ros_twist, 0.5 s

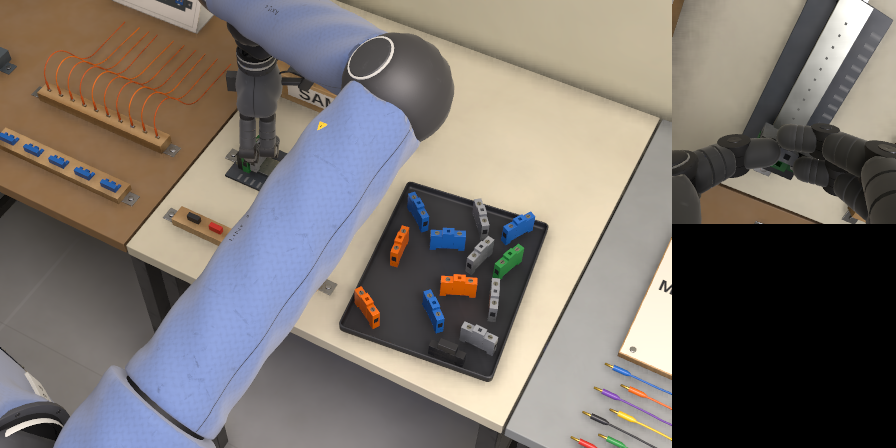R 710 212 882, -2 -2 -100, -76 -65 3, 3, tips 0 -15 159, 15 4 157, -15 19 161. Base. Camera 27 -706 2181, 40 44 -80, 72 -69 -2

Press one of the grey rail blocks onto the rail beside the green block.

twist: {linear: {x: -0.001, y: 0.006, z: -0.026}, angular: {x: 0.00, y: 0.00, z: -0.02}}
gripper: {position: 0.000}
thumb: {thumb_x: 0.000, thumb_y: 0.000, thumb_z: 0.000}
index: {index_x: 0.000, index_y: 0.000, index_z: 0.000}
middle: {middle_x: 0.000, middle_y: 0.000, middle_z: 0.000}
cmd_vel: {linear: {x: 0.000, y: 0.000}, angular: {z: 0.000}}
